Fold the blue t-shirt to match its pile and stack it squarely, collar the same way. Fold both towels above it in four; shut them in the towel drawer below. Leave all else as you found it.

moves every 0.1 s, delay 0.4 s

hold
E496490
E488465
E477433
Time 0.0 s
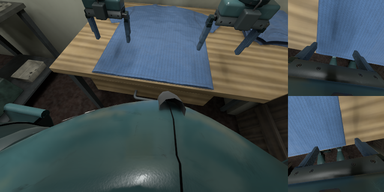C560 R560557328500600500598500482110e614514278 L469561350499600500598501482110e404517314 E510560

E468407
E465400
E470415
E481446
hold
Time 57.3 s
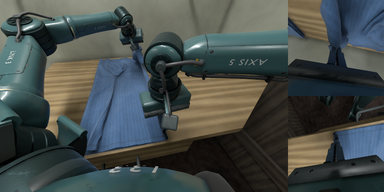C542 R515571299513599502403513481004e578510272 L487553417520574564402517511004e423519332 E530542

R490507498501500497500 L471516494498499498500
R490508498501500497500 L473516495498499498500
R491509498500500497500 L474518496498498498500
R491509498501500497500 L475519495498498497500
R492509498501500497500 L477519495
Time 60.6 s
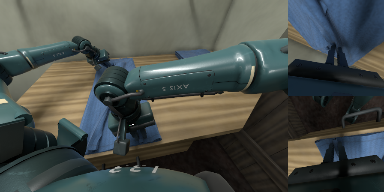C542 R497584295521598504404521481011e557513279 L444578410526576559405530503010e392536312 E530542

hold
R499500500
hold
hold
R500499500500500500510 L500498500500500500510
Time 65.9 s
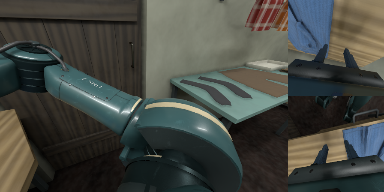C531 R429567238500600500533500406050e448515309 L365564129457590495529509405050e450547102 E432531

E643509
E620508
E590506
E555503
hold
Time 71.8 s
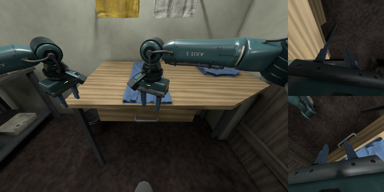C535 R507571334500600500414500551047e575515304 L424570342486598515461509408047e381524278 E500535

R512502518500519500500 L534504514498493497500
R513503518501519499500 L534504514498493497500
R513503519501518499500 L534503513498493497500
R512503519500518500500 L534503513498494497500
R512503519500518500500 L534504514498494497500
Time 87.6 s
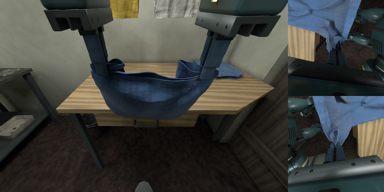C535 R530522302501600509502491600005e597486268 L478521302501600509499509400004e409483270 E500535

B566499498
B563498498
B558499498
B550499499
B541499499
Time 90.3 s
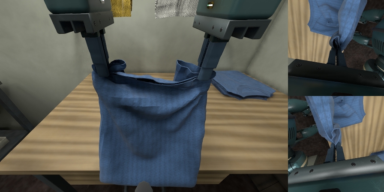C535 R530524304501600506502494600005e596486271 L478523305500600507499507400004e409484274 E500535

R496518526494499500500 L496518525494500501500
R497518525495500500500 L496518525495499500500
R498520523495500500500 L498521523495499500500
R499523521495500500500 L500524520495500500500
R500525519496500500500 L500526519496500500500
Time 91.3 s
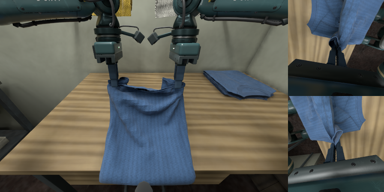C535 R527545330500599486500514599005e585496289 L475544330500599486501486401004e415497291 E500535

R500524516496500500500 L500524516496500500500
R500522512496500500500 L500523512496500500500
R500521510496500500500 L500523511496500500500
R500522511496500500500 L500522511496500500500
R500522511496500500500 L500522511496500500500
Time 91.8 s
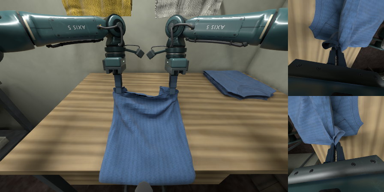C535 R527558340500597477500523597005e579504298 L475557339500597477500477403004e421505299 E500535

R499522511497500500500 L500522510496500500500
R500522511497500500500 L499522510496500500500
R500521510496500500500 L500521510497500500500
R500513506 L500514506498500500500
hold
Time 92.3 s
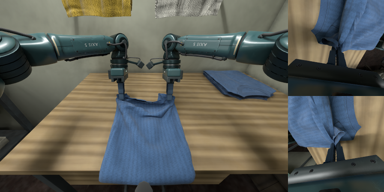C535 R527570345500595470500530595005e574512303 L475569345500595470500470405004e426514304 E500535

R500499500
hold
hold
hold
hold
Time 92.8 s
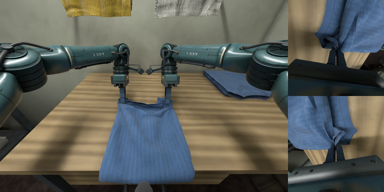C535 R527577349500594466500534594005e569519307 L475576349500594466500466406004e430520307 E500535

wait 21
R501503502499500500500 L498502502498500500500
R503505504497500500500 L497505503496500500500
R504507505496500500500 L496507504496500500500
R503506504496500501500 L497507503496500501500
R502506503497500500500 L498506503496500501500
R501507502497500500500 L499507502496500500500
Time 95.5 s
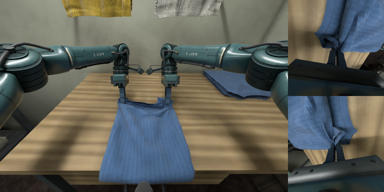C535 R527578349500594465500535594005e569519307 L475576349500594465500465406004e431520308 E500535

R500507501497500500500 L499507501497500500500
R500507501497500500504 L499507501497500500510
R500504503 L500504502498500500505
R500501504499500500510 L500501504500500500511
R500499504 L500499504
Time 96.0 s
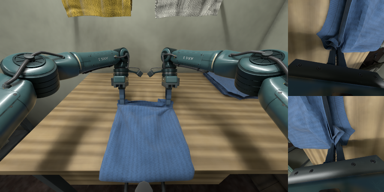C535 R528581351500591459500541591005e566524308 L474580351500591458500458409004e435525309 E500535

R500499504501500500510 L500499505501500500519
R500499504 L500499505
R500498504 L500499504
R500499503
hold
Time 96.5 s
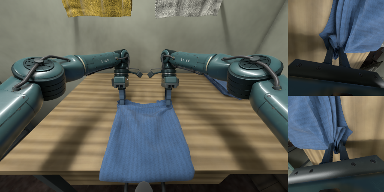C535 R528582353499590457500543590023e562526309 L474581352500590457500457410021e438528310 E500535

hold
hold
R500496506505499500503 L500496506505500500503
R500492512510499500506 L500492512510500501505
R500490514512500500500 L500489515512500501500
R499490513511500500505 L501488514512500500506
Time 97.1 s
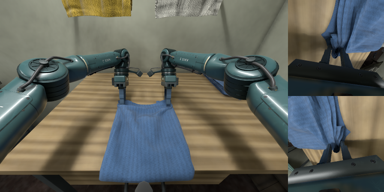C535 R528582354500590457500543590027e560527310 L474581354500590457500457410027e440528310 E500535

R500483507511500500500 L501483508511500500500
R500475500512500500506 L500475501512500500505
R501471496512500500500 L500471497512500500500
R501472494511500500503e520471484 L500471494512500499504
R503476482510500500500 L497475482510500500500
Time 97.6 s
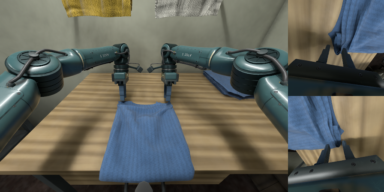C535 R528578359500596471499529596038e563522308 L474577359500596471500471404038e438523309 E500535

R507479468509500500504 L494477468509500500504e464469476
R508480461509500500500 L493479461509500500500
R509480460509500500504 L493480460508500500503
R508480460508500500500 L493480460508500499500
R508482463507500500500 L493481463507500500500
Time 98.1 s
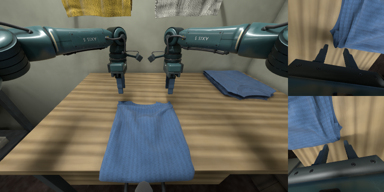C535 R529565356501600492499508600047e574508301 L473563356499600492500492400047e425510302 E500535

R505489476504500500500 L495488476504500500500
R502497491 L499496491
hold
hold
B499500500
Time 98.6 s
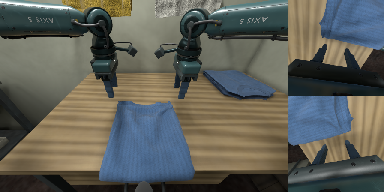C535 R533554336500600508500492600055e592497286 L469553336500600508501508400054e408497288 E500535

B493500500
B482500501
B469500501
B457500501
R500499499 B448500501
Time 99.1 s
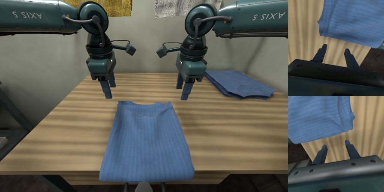C535 R534553333500600509500491600055e594496284 L469552333500600509501509400054e407497286 E500535

B441499502
B436499502
B433499502
B434500502
B438500502
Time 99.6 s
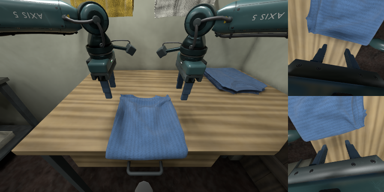C535 R534553333500600509500491600055e594496284 L469552333500600509501509400054e407497286 E500535

B445500501
B453499501
B463499501
B475500501
B488500500
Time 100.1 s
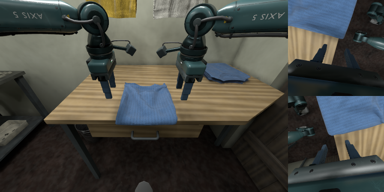C535 R534553333500600509500491600055e594496285 L469552333500600509501509400054e407497287 E500535

L499501502500500500500
L500501501
hold
hold
hold
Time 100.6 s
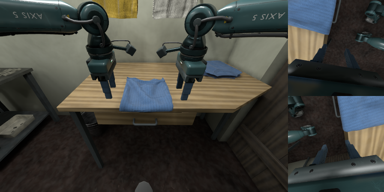C535 R534553333500600509500491600055e594496284 L469552333500600509501509400054e407497287 E500535

R496502501500498506503 L504502501500502495503
R493503502500496511505 L507504502499505489506
R492504503499495514500 L508505503499506486500
R491503503499494514500 L509504503499506486500
R491502503501494514500 L509502503500506487500
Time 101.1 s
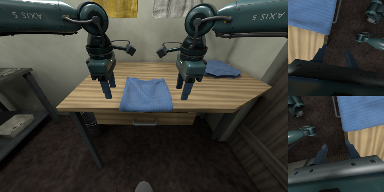C535 R533553333500600509499491600055e594496284 L469552333500600509501509400054e406497286 E500535

R491500503502495513500 L508501503501505487500
R490499504502496513500 L508501503502505487500
R490499504501496513500 L508501504502505487500
R492499504502496513500 L508499504502505488500
R492497505503496513500 L508498504503504488500
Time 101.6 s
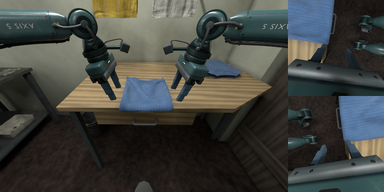C535 R529555335474596508492489599060e601503284 L474554335525597507492509401060e400504287 E500535

R492497505504497513500 L508497504504503488500
R492496505504497513500 L507497504504503488500
R493495505504497512500 L506496505504503488500
R494494506505498512500 L506496505505503488500
R494494506506499512500 L506495506505502488500
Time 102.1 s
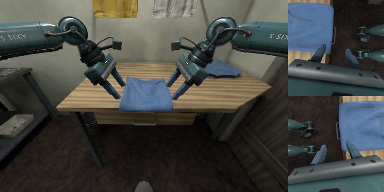C535 R524554337452587510488483598060e607510284 L478553337547588508486516402060e394511286 E500535

R495494506506499511500 L506494506505502489500
R495493506505499511500 L505494506505501489500
R495492506506499511500 L504493506506501489500
R496493507506500510500 L504493506507500490500
R497492507507500510500 L504493506507500490500
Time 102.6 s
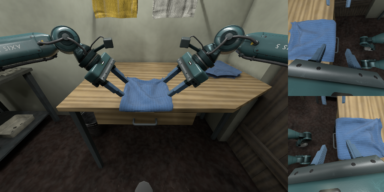C535 R521551340434574515490471595060e612517282 L481551339565575512486527405060e388518285 E500535

R497492507507500510500 L503492507506500490500
R498491507507501509500 L502492507507499491500
R498491508507502509500 L502492508507498491500
R499491507507502509500 L502492507507499491500
R500492508507502509500 L502492507507499492500
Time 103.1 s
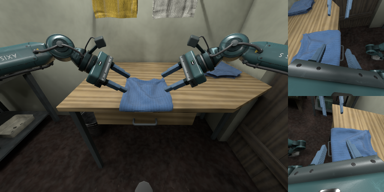C535 R519547344422558522495459591060e615523281 L484547342578559519492540409060e385524283 E500535

R500491508507503508500 L501492508507497492500
R500491508507503507500 L500492508507497492500
R500491508507503507500 L500492508508497492500
R501492508507503507500 L499492508508497493500
R502492508508504507500 L499493508507496494500
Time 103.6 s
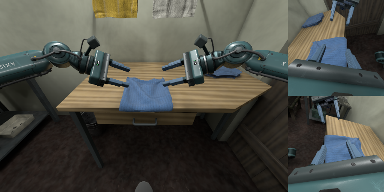C535 R518543348415541532506447585060e618529279 L485543346586543527501552415060e382529282 E500535

R502493508508505506500 L499492508507496494500
R503492508508505506500 L499492508508495493500
R504491511509507507500 L497490511510493492500
R505489513511509508500 L495489512511491492500
R504493509508506506500 L496492508508494495500
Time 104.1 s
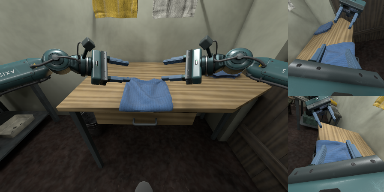C535 R519538352413526542518438576060e620533278 L485539351589528537513562423060e380534280 E500535

hold
hold
hold
hold
hold
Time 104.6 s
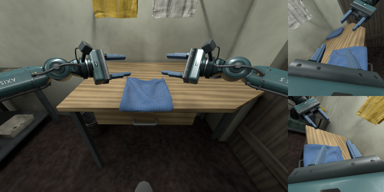C535 R521534357416509554533430563060e621536276 L483534355586511550529571435060e379536279 E500535

L501500501
L501501501
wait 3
R503497506504506502500 L497496506505494497500
R505494512509511504500 L495493512509489495500
R507493513511513505500 L495491512511488494500e504466498
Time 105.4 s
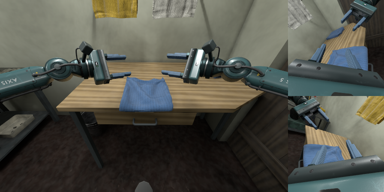C535 R521534357416509554533430563060e621536276 L484535356586511550528570435060e379536279 E500535

R508496512510514504500 L494494511511487495500e508464500
R510499511509515502500 L492498511509485497500e510467501
R510502510508516500500 L490500510508484499500e512472503
R510506509506516499500e491484505 L492504508506484501500e512478505
R508507506504516498500e492492507 L492506507505484502500e511485507
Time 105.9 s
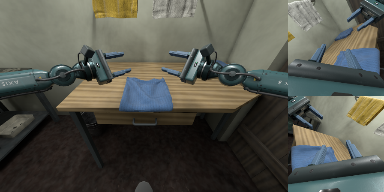C535 R523532362425497566546425549060e620529276 L482532360578498562542575449060e380528279 E500535

R508511503503516496500e493497508 L493509504503484504500e510492507
R507513500502516495500e492498509 L493512501502484505500e509497508
R505516497500515493500e492499510 L494515499500484506500e510499509
R504518495499515492500e491501511 L495517496499484507500e511500511
R503520491498514491500e491502512 L497519492498485509500e511501511
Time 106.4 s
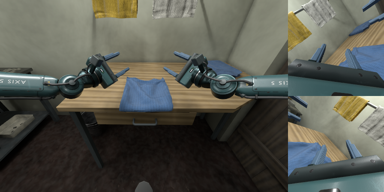C535 R528534366446489584555420525060e615517277 L477534364558489581553580473060e386516281 E500535

R502522488496513490500e491503512 L498521490496486511500e511502512
R501523485495512488500e491505512 L499522487495487512500e512501513
R500524483494511487500e489504513 L499524484494489513500e515497512
R499520483494508488500 L500520484495492511500e515493509
R499515485495506491500 L500514486495494509500
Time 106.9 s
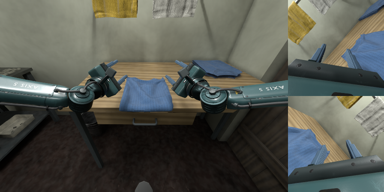C535 R530543363470496595548413512060e611517282 L475542362534497594547587486060e391515286 E500535

R499513487496505492500 L501512487496495508500
R499512487496504492500 L501512487496496508500
R499512486496503491500 L501513486495496509500
R499512485495503491500 L501512485495496509500
R499513484495503491500 L501512484495497509500
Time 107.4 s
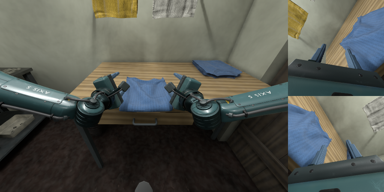C535 R530553354486511598532406515060e606517288 L474552355518511598531594484060e398513291 E500535

R499512483495503491500e486492507 L501512484495497509500e514492505
R499512482495502490500e486491506 L501511483495498510500e515491504
R499511482494501490500e487492506 L501510482495498510500e515491504
R499510482494501490500e487493505 L500510482495499510500
R499511482495501490503 L501511483495499510503
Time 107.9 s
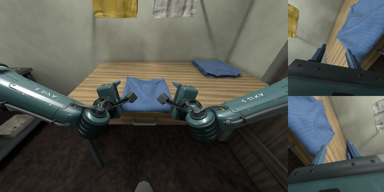C535 R529560346494521598517404521060e600515292 L475559347509521597517596478060e404510294 E500535

R498518488496501494500 L503518489496499506500
R498526495 L505525495497499502504
R497530499498500500500 L505530499498500500500
R497530499498500500505e488518513 L505530498498500500500e515518514
R497529499e488517512 L505530498e516518513
